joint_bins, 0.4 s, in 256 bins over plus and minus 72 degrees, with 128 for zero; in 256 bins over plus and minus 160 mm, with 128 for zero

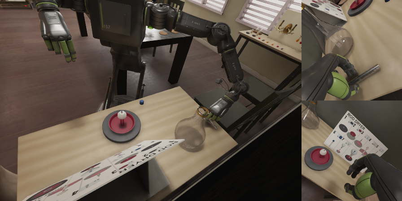R joints 102 40 -81 114 -95 71 -144, 445 -54 1088, 0 -1 -100, 74 67 -1, 19, tips 15 30 124, 24 64 125, 6 64 125, -10 40 66, -21 39 59. L joints 77 87 -119 59 -20 57 74, 326 604 788, 0 -2 -100, -71 70 -1, 24, tips 15 -28 124, 24 -67 125, 7 -67 125, -10 -40 66, -21 -39 60. Torso joints 406. Base. Camera 869 276 1379, -70 -1 -71, -15 98 13

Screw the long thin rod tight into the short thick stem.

128 128 128 128 128 128 128 53 128 128 128 128 128 128 128 128 128 128 128 128 128 128 128 124 126 127 125 134 127 124 66 128 128 128 128 128 128 128 128 128 128 128 128 128 128 128 128 128 128 128
